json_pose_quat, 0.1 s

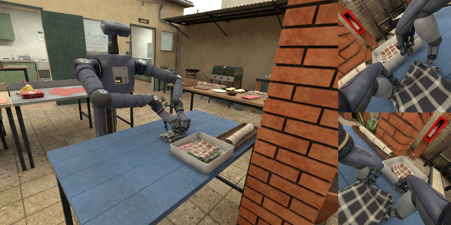R 535 56 79, 5 15 -99, 97 21 8, 48, tips 15 15 124, 21 78 125, 4 78 125, -12 79 122, -27 81 109. L 547 153 40, 8 -18 -98, -94 31 -14, 0, tips 16 -36 125, 21 -50 126, 9 -51 127, -13 -47 121, -27 -49 109. Base. Camera 1106 -750 529, -56 76 -32, 79 61 4
{"right": {"position": [0.535, 0.056, 0.079], "rotation": [0.029, -0.624, -0.777, -0.075], "gripper": 0.048, "thumb": [0.015, 0.015, 0.124], "index": [0.021, 0.078, 0.125], "middle": [0.004, 0.078, 0.125], "ring": [-0.012, 0.079, 0.122], "little": [-0.027, 0.081, 0.109]}, "left": {"position": [0.547, 0.153, 0.040], "rotation": [0.017, 0.580, -0.808, 0.096], "gripper": 0.000, "thumb": [0.016, -0.036, 0.125], "index": [0.021, -0.050, 0.126], "middle": [0.009, -0.051, 0.127], "ring": [-0.013, -0.047, 0.121], "little": [-0.027, -0.049, 0.109]}, "base": [0.000, 0.000, 0.000]}

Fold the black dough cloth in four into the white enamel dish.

{"right": {"index": [0.021, 0.079, 0.125], "middle": [0.004, 0.079, 0.126]}, "left": {"thumb": [0.021, -0.078, 0.101], "index": [0.018, -0.027, 0.114], "middle": [0.005, -0.037, 0.119], "ring": [-0.013, -0.047, 0.122]}}
